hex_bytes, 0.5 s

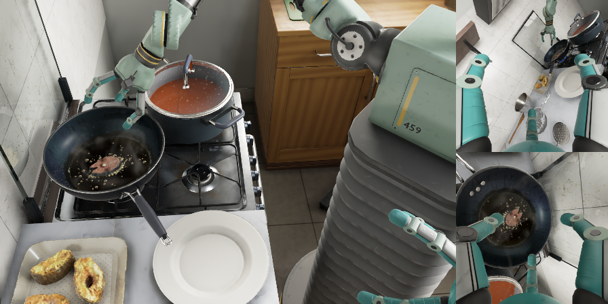R -280 732 825, -61 76 -22, -65 -32 69, 104, tips 0 -60 146, 52 30 147, -52 30 147. L 229 548 330, -81 7 58, 57 32 76, 142, tips 0 82 147, 71 -41 147, -71 -41 147. Camera 960, 0 73 68, 100 0 0

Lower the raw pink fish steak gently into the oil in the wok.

done
